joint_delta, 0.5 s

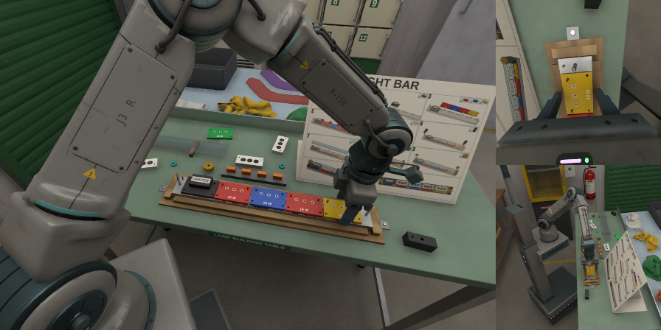R joints 60 45 -47 100 40 53 6, 41 -523 45, 1 0 -100, -77 64 -1, 66. Torso joints 494. Base. Camera -132 -162 509, 62 -35 -71, -48 -88 1

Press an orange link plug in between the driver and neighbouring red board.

R467472483514482511524500 B500500500
